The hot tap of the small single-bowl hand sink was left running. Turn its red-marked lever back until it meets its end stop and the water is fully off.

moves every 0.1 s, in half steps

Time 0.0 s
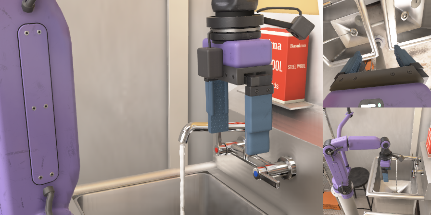C514 R521546392504600498534497406094e467485350

R500500500500500500460
R501502522504500498460
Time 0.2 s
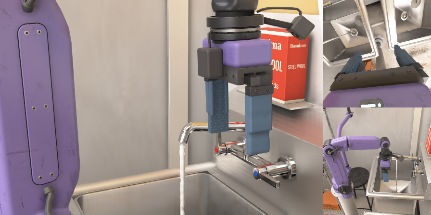C514 R521546392504600498534497406094e467485350

R505504556508498492460
R508506584511498487500
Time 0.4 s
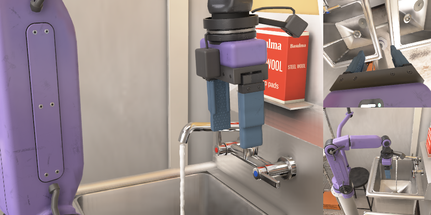C514 R522546400508600502535499406059e468485352

R510506598515498487460
R511506604515496487460
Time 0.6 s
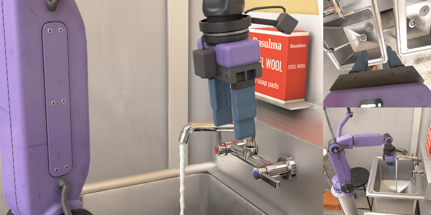C514 R523547411513599508536503407054e470485356

R509504608513496487460
R509502608512498489460
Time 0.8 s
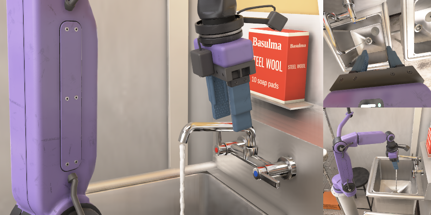C514 R524547423517598512537505407044e473486361

R509500606512498489500
R511502606512498489472
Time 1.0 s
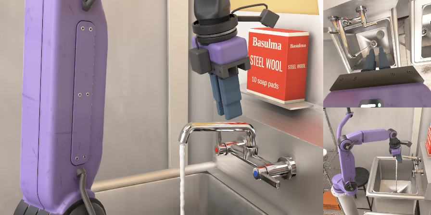C514 R525547434521596516538507408014e476486367

R511504606510498492500
R509506606510498494500
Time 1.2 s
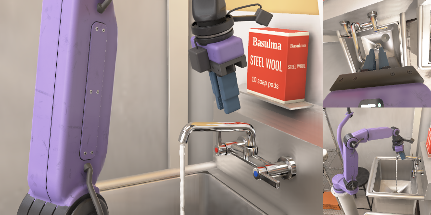C514 R526548446523595520539509408013e478487375

R509508606508498494500
R511514606506500494500
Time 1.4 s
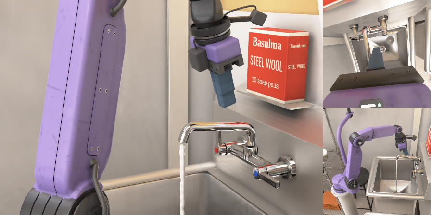C514 R527549458525594522540511409000e481489384

R509522604506500496500
R510534596506498496500
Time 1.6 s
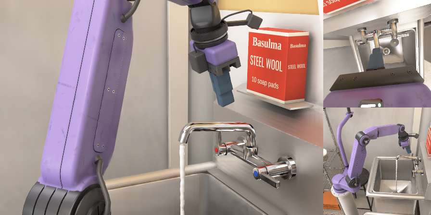C514 R528552469526593524540512409000e483492393

R508546590
R507552570502500498500
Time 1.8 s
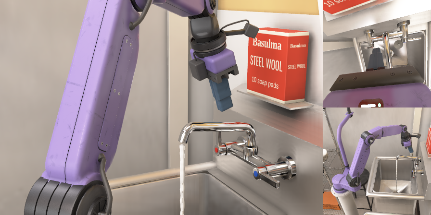C514 R529558479527593525541512409000e486495402

R504554546
R503538522
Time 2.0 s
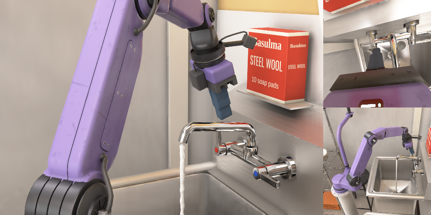C514 R530563483527593525540512409000e487498407

R500516506
hold
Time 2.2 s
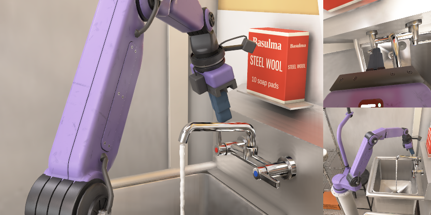C514 R530564483528593525540512409000e487499408

hold
R500502500
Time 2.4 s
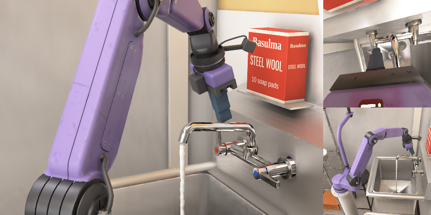C514 R530564483528593525540512409000e487499408

R500520500
R500536502
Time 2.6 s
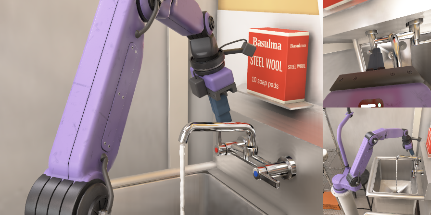C514 R530567483528593525540512409000e487499409

R496536510502500500500
R493526518
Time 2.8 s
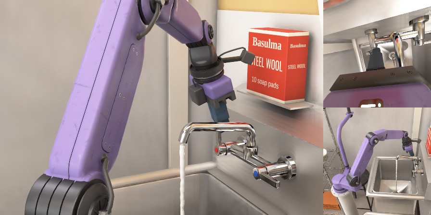C514 R529571485528593526540513409000e488500410

R489514525
R489504529e499516518
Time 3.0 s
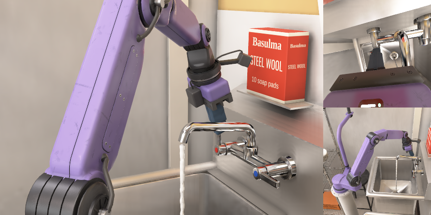C514 R528572487528593526540513409000e487501412

R487504531
R485508533
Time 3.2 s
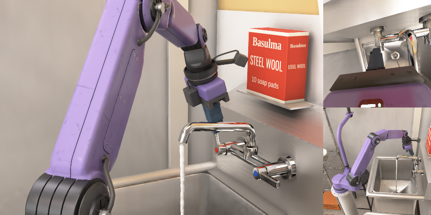C514 R527572490528593525540513409000e487503414

R486512535502498500500
R486514535
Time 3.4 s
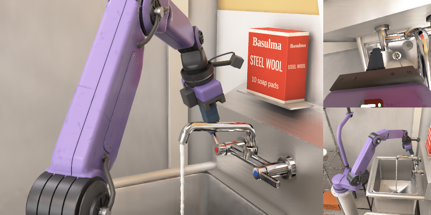C514 R525574494527593526541513410000e487504417

R485516531502500500500
R487520527
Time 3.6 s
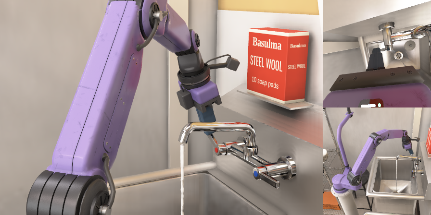C514 R524575497528592526541513410000e486506420

R491524520502500500500
R495526514
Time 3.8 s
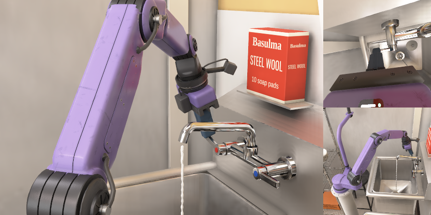C514 R523578499528592527541514410000e486507422

R496526508502500500500
R498522504
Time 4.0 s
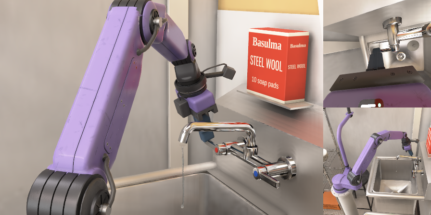C514 R522581500528592528541515410000e486508423

hold
R500508500
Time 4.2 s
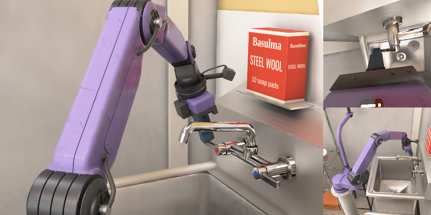C514 R522581500528592528541515410000e486509423

hold
hold
